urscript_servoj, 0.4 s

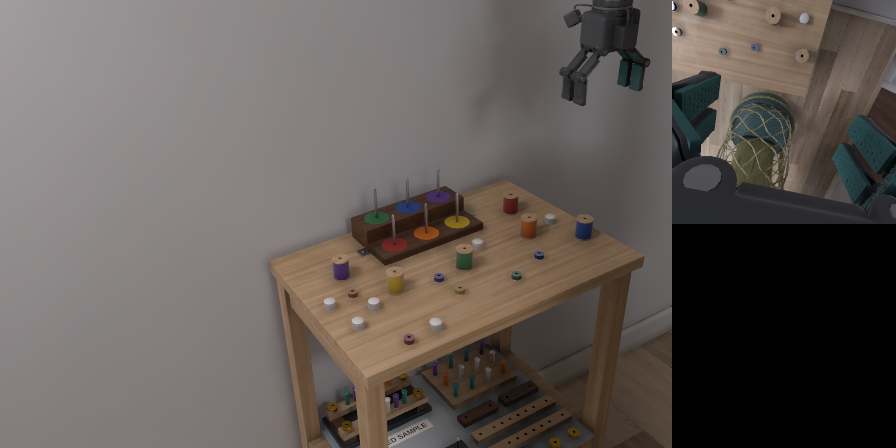R joints 152 11 37 109 -30 -58 47, 636 -5 331, 0 0 -100, 0 -100 0, 112. Torso joints 622. Base. Camera -255 850 776, 81 -30 -50, -39 -92 -8
servoj([2.6578, 0.1971, 0.6426, 1.8998, -0.5170, -1.0071, 0.8230])
rq_move(0)
set_torso([0.622])
set_base([0.000, 0.000, 0.0000])

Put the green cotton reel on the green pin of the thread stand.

servoj([2.6523, 0.1942, 0.6425, 1.8938, -0.5166, -1.0087, 0.8216])
set_base([0.005, 0.000, 0.0232])
